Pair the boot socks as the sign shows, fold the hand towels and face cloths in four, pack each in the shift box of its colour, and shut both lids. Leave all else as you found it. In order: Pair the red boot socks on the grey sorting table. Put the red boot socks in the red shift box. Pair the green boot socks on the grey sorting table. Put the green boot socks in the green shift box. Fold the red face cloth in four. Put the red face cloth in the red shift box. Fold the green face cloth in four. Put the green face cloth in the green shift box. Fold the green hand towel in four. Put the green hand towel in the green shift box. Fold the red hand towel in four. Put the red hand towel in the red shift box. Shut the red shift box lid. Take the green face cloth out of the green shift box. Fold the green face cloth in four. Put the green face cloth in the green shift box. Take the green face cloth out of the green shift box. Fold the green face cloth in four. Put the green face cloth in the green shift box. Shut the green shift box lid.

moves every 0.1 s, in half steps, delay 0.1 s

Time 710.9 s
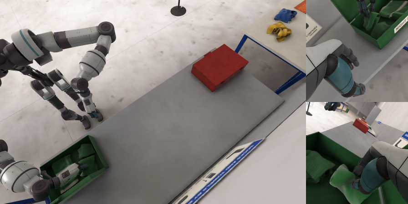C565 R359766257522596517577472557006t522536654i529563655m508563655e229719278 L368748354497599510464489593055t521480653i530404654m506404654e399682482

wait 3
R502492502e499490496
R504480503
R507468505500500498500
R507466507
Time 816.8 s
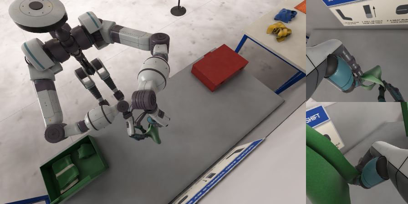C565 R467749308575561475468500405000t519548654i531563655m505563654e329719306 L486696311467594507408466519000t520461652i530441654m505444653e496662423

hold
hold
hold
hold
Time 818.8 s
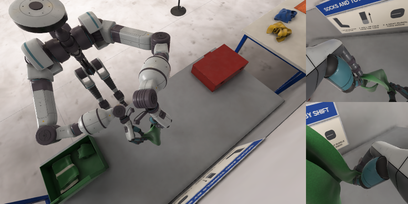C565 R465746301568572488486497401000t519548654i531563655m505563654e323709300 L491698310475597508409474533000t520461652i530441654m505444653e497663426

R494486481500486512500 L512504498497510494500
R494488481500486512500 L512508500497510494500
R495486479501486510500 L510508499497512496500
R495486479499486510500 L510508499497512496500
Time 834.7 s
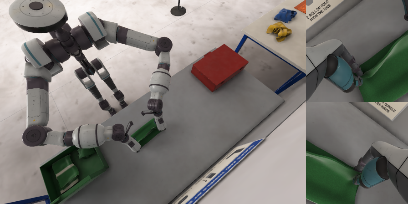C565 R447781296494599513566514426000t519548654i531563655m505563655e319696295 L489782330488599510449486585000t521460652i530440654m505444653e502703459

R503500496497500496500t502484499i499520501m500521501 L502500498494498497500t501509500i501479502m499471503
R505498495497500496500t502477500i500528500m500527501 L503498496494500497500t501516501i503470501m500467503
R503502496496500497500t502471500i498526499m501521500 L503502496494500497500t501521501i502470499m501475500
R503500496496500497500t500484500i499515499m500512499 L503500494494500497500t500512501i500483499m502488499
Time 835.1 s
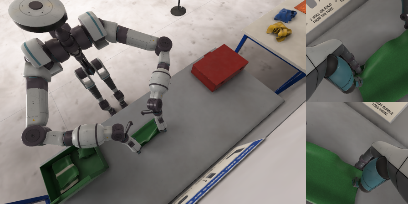C565 R448781295498599511566510425031t521533653i531584655m505586655e319696296 L489782329491599505448491585034t521469653i530417655m504414656e501703461

R503498496497500496500i499504499m500504499 L503498494494500497500t500504500i500495499m501497499
R504500497495500495500t500500501 L503498494496500497500
R504500497t500501500i500499500 L503498496497500496500t500499500i500501500
R504500497496500497500t500501500 L503500494495500495500
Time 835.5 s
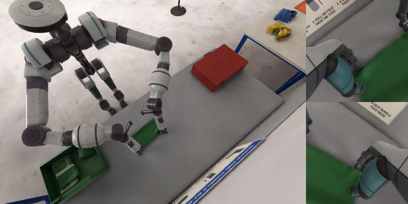C565 R449780294500600508566505425049t521523653i530593654m506592654e318696296 L490782328493600502447495585049t522477653i530407654m506408654e501704461

R503500496495500495500 L503500496494500497500
R503500496495500495500 L503500496494500497500
R503500496497500496500 L503500496
R504500497496500497500 L503500496496500497500
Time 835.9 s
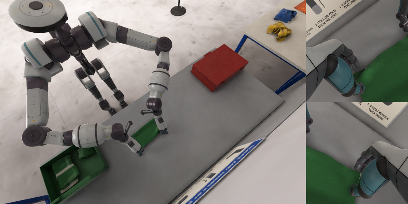C565 R450780293503600504566501425048t522524653i530592654m506592654e318697296 L491781327496600498447499585049t522477653i530407654m506408654e501705462

R503500496496500497500 L503500494494500497500
R503498496495500495500 L503500496494500497500
R503500496 L503500496494500497500
R505500495497500496500 L503498494494500497500
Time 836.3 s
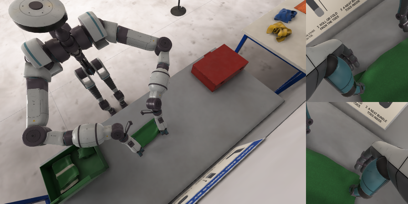C565 R450780292506600501566497425048t522524653i530592654m506592654e317698296 L492781326497600495447503585049t522477653i530407654m506408654e501706463

R505498495495500495500 L503498494494500497500
R503500496 L503500496496500497500
hold
R500500498498500500500
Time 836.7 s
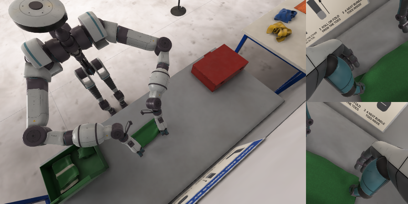C565 R451780291508600499566494425048t522524653i530592654m506592654e317699296 L492781325499600491448507585049t522477653i530407654m506408654e501706463

hold
R500500500
R500498500 L500498500
R498490502 L500492502500500498500e504490501
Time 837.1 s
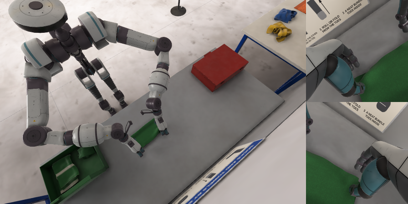C565 R451780291508600498566493425048t522524653i530592654m506592654e317699296 L492781325499600491448507585049t522477653i530407654m506408654e501706463

R496478501500498502500 L501482504500502498500
R492468503501494504500e493470491 L503472508501504496500
R488460502501490504500e485462490 L506468513503506496500
R481462504499482504500e475466491 L510470517502508498500
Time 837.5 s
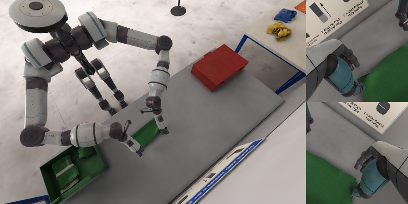C565 R449774291506600499569495428048t522524653i530592654m506592654e315694294 L493776326502600492450508586049t522477653i530407654m506408654e502703465

R479464507499476504500e469468492 L512470518502510498500
R477472507499478504500e471472492 L514476518503512496500
R479474505500480502500e473474494 L514480516503510496500
R483486506500484502500 L510488513500508498500
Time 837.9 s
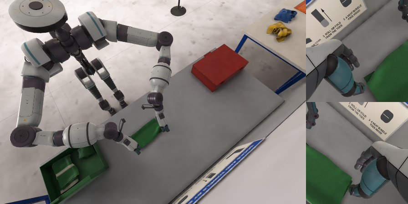C565 R444768293504600498580496440048t522524653i530592654m506593654e309688293 L496771330503600493457507590049t522477653i530407654m506408654e504698470

R488486502500490502500 L509490509500506500500
L505498507
hold
hold
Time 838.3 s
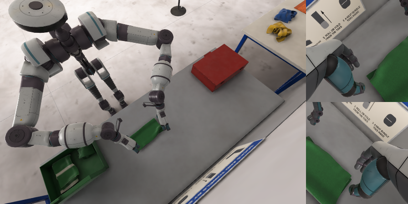C565 R443766294503600498583496444048t522524653i530592654m506593654e307686293 L497770332503600493459507591049t522477653i530407654m506408654e504697472

hold
R488494498500496500500 L496500501500508500500t500499500i500501500m500501500
R476490497500494500500 L490500503500518500500t500498500
R465484493500492500500 L485500504502526500500t500492499i500504500m500502500
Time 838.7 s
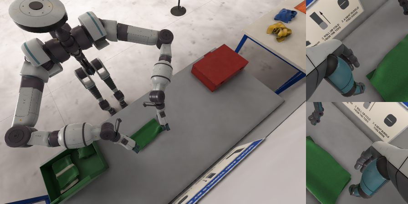C565 R440765293503600498584496446048t522524653i530592654m506593654e304685292 L496770332503600493465508593047t522476653i530408654m506408654e504696472

R458480495500490500500 L483502506502532500500t500499500i500501500m500501500
R455478492500490500500 L483502506502536502500t500495500i500503500m500502500
R457480492502490500500e452476500 L483502506502538502500t500503500i500499500m500500501e506478501
R458480495502490500500e454476500 L483502504502538502500t500502500m500499500
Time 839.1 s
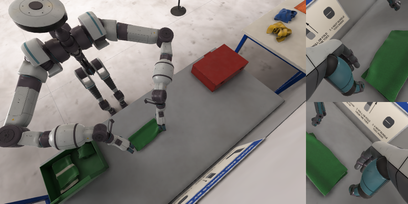C565 R431760292503600498588496452048t522524653i530592654m506593654e293682292 L492770333501600494490506599041t522472653i530411654m506410654e505693473

R456482494500490500500e453480504 L483504504502536502500m500499500
R456482496500490500500e453482506 L483504504502536502500
R456482496502490500500 L484500502502536500500
R456486498502490500500 L481506504502538500500
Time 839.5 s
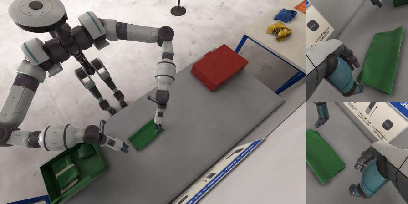C565 R422757291504600498591496459048t522524653i530592654m506593654e283678293 L488771334500600495517505598045t521474653i530409654m506409654e505691471

R458484495500492500500 L484506502502538502500
R460482497500490500500 L486508502502536502500
R460484499502490500500 L486510502502536500500
R458486498502490502500 L484510502502536500500
